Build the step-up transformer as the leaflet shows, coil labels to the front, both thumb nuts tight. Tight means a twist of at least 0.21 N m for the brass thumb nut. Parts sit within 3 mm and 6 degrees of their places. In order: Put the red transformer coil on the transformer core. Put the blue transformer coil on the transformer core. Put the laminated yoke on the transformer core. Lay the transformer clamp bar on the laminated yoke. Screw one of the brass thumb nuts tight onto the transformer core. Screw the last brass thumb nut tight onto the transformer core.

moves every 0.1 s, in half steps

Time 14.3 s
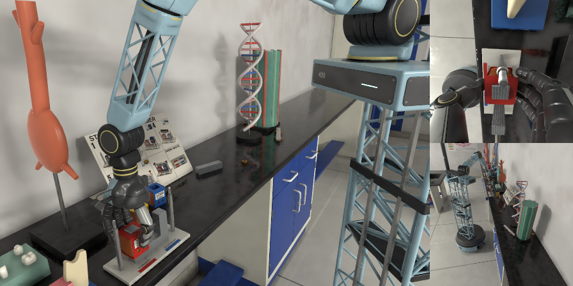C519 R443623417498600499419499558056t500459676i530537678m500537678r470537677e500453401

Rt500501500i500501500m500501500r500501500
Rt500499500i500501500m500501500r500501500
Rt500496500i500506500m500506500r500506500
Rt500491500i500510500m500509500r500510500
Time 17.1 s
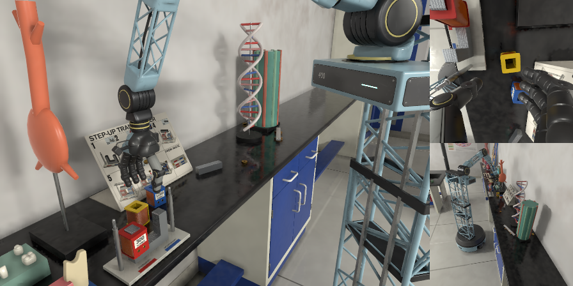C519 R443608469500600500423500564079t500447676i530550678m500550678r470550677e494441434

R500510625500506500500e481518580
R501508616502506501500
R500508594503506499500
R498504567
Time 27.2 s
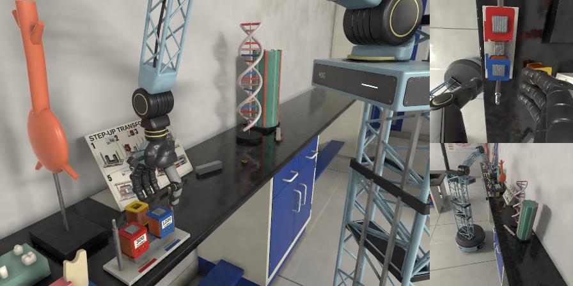C519 R460606445499600500420499560080t500447676i530550678m500550678r470550678e501431421

R532498619500508500500
R534506627500510500500e481492610
R536512628498510499500e482502612
R534516627498510499500e486506614
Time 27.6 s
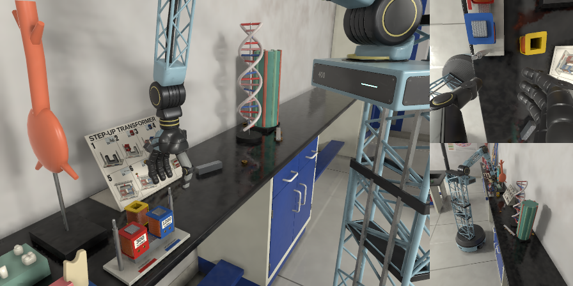C519 R466606469500600500424500565080t500447676i530550678m500550678r470550678e498429443

R534518627500510500500e491510617
R536518628500510500500e495510617
R537518627500510500500e500514613
R534518627500510500500e506516612
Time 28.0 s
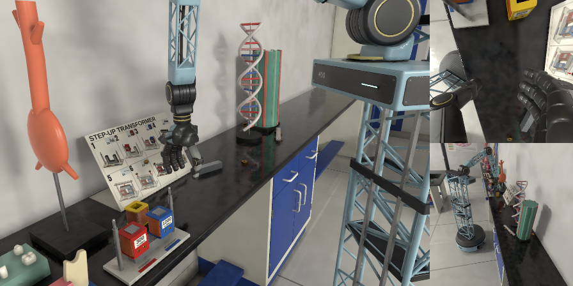C519 R473610495500600500429500570080t500447676i530550678m500550678r470550678e497431467

R532518626500510500500e509518607
R534518627500510500500e512520602
R535518625502510501500e514522596
R535518625502510501500e517524593
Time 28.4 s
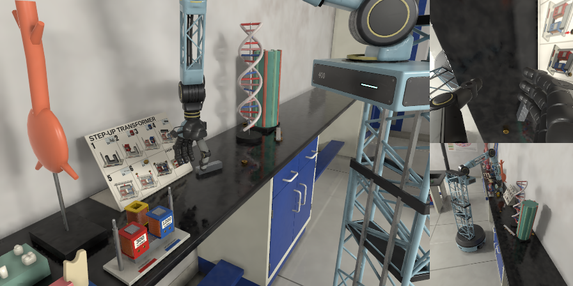C519 R480614521500600500434500575080t500447676i530550678m500550678r470550678e499436487

R534516627500510500500e517526586
R536516628500510500500e519530583
R534514627502510501500e521530579
R534514620502510501500e521530572
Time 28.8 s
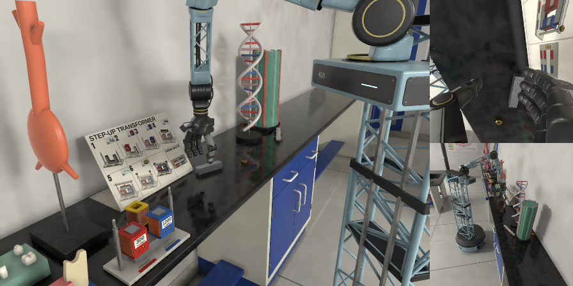C519 R487618547500600500439500579080t500447676i530550678m500550678r470550678e502442504

R532512612500510500500e521530565
R526510591500508500500e517528553
R517506567e513520536
R510504537502502501500e508510521
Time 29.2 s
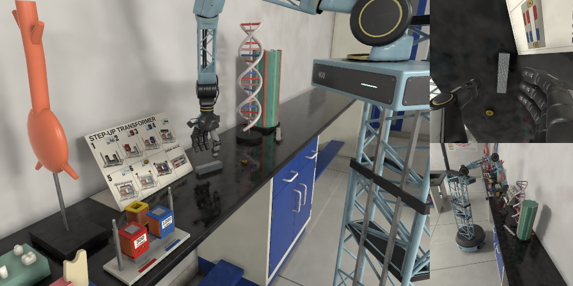C519 R492620566500600499443501582080t500447676i530550678m500550678r470550678e505447515

R505502515503502499500e503504507
hold
hold
hold
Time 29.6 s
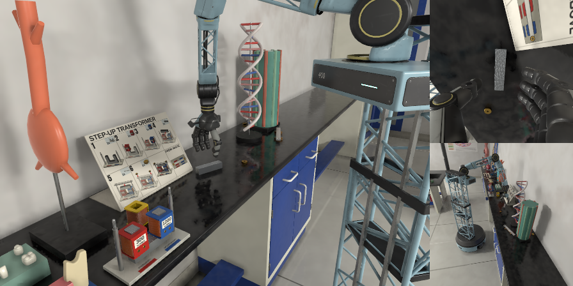C519 R492620568500600500444500583080t500447676i530550678m500550678r470550678e506448516

R499514497t500504500i500496500m500496500r500497500
R499530494t500507500i500493500m500493500r500493500
R500552493t500510500i500490500m500490500r500490500
R500564493t500506500i500497500m500497500r500497500
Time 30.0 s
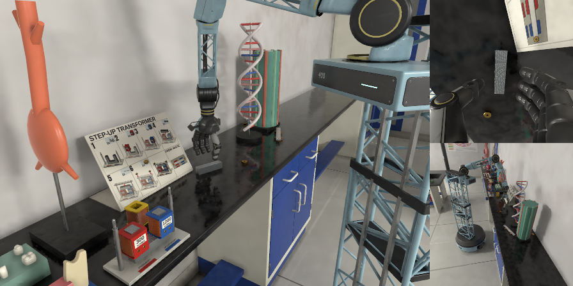C519 R492625567500600500444500583068t500453676i530544678m500544678r470544678e505452518

R501566494t500501500
R499558497t500502500i500498500m500498500r500498500
R498544499t500503500i500498500m500498500r500498500
R502534501t500513498i500493499m500493499r500493499
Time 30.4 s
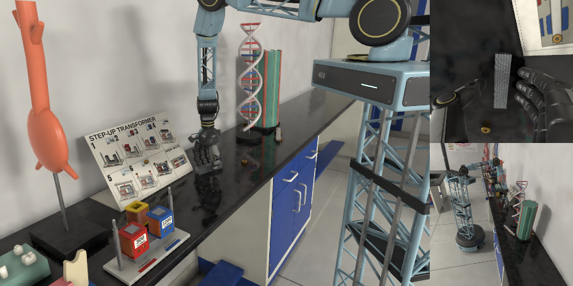C519 R492638566501600500444500583063t500456676i530542678m500542678r470542678e504462521

R502518501t500502500i500498500m500498500r500498500
R501508498t500506499i500496500m500496500r500496500
Rt500496501i500501501m500501501r500501501
hold
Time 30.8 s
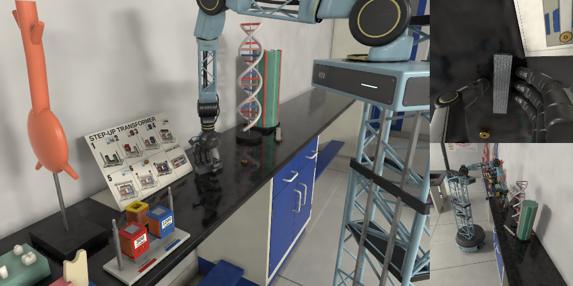C519 R492640567500600500444500583053t500462675i530538678m500538678r470538678e504465522

Rt500500501i500499500m500499500r500498500
Rt500506501i500494500m500495500r500494500
Rt500510500i500491500m500491500r500491500
Rt500511500i500489500m500489500r500489500
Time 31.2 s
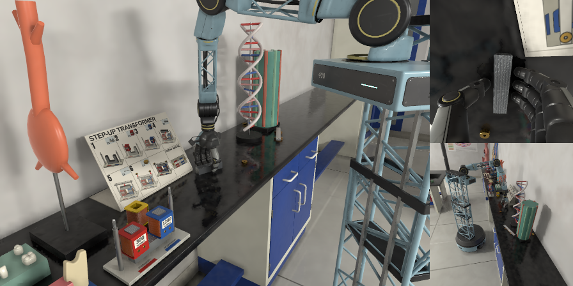C519 R492640567500600500444500583044t500466676i530533678m500533678r470533678e504464522

Rt500512500i500489500m500488500r500489500
Rt500512500i500488500m500488500r500488500
Rt500501500i500499500m500499500r500499500
Rt500507498i500497499m500498499r500497499
Rt500516494i500492497m500493497r500492497
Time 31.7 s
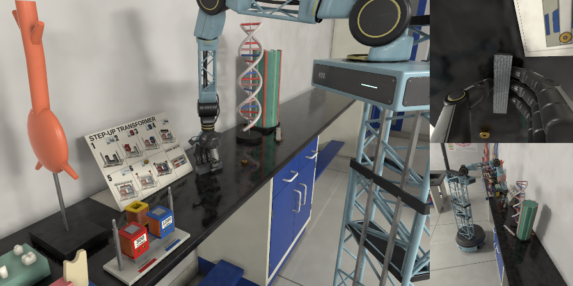C519 R492640567500600500444500583027t500474676i530524678m500525678r470524678e504464522

Rt500524490i500487496m500488496r500487496
R500496500i500488496r500488496
R500488500t500523490i500486495m500487496r500486495
R500476500
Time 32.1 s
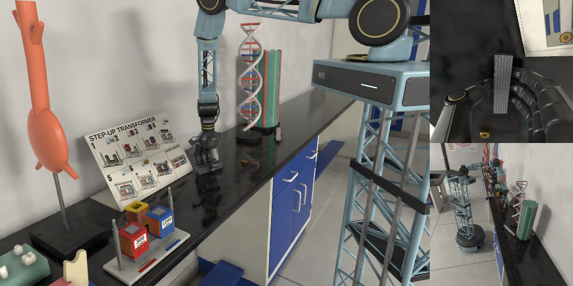C519 R492640566500600500444500583025t500476676i530523678m500523678r470523678e504464522

R500458500e500466486
R500446500i500487496e500456481
R500444500e501460484
R502454501e501468487
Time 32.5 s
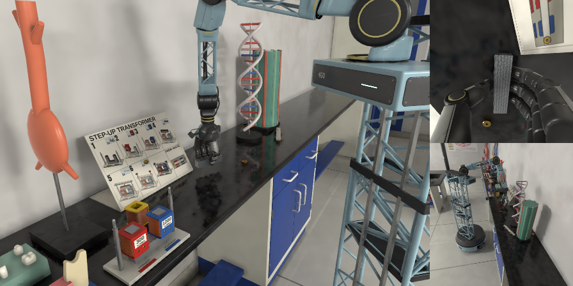C519 R492630566500600500444500583025t500476676i530523678m500523678r470523678e505457520

R502472501e500484493
Re499496497
hold
hold
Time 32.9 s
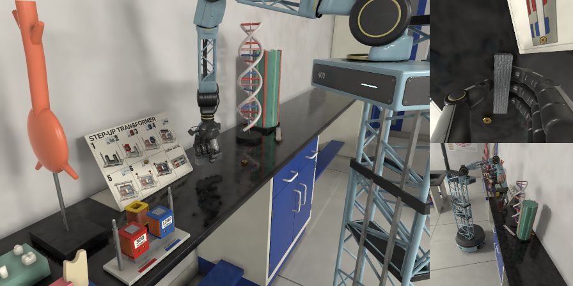C519 R492629567500600500444500583025t500476676i530523678m500523678r470523678e505455519

R496480491
R489464479500498500500
R474452451500494500500
R461450422500492500500
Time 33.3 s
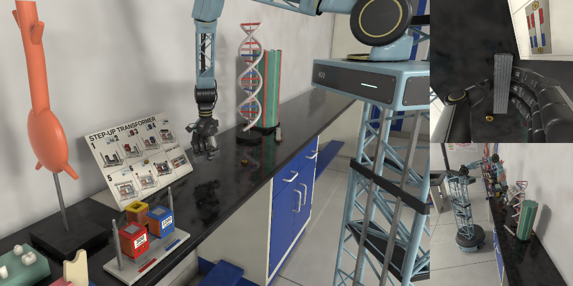C519 R489623560500600500442500581024t500476675i530523678m500523678r470523678e504450515

R450454398500490500500
R444458385500490500500e471462407
R443464380500488500500e471468399
R444468378500488500500e473472396
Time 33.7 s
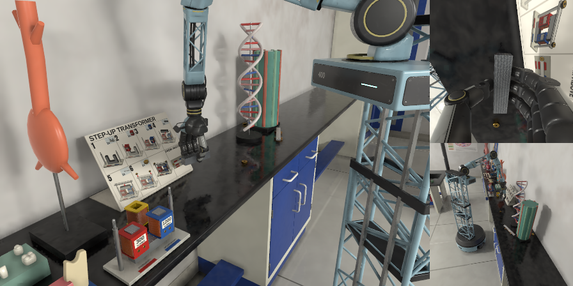C519 R478616537500600500436499577024t500476675i530523678m500523678r470523678e499441497

R444470378500488500500
R447472377498488499500
R448474376498490499500
R451474375500490500500
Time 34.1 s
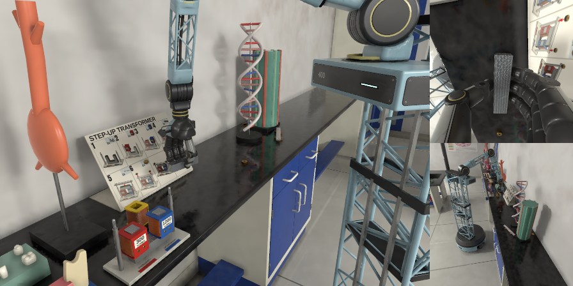C519 R467611512500600500430500572024t500476675i530523678m500523678r470523678e495437476

R453474374500490500500
R456474374500488500500
R456476374500490500500
R459476373500490500500e506494388
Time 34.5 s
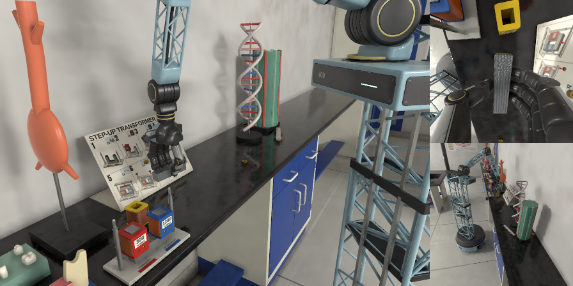C519 R458607487500600500425500566024t500476675i530523678m500523678r470523678e495434455

R463476371500490500500e511496387
R466476368500490500500e517494390
R471476369500492500500e521494395
R476478368500492500500e523496399
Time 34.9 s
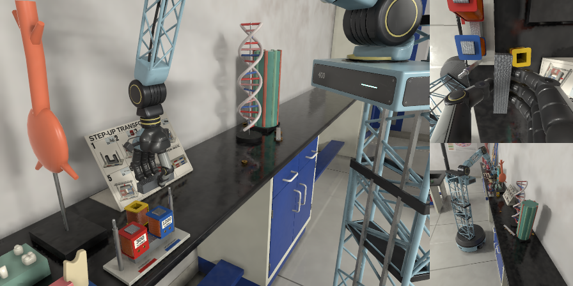C519 R451604460500600501421500562024t500476675i530523678m500523678r470523678e498433432

R482480366500494500500e527500399
R488484368499494502500e529502405
R497494380
R505504397500496500500
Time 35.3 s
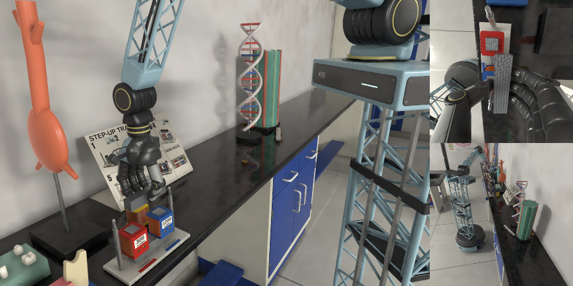C519 R449602435500600500419500559024t500476675i530523678m500523678r470523678e503433412

R507516432
R505522461
R503516488
hold
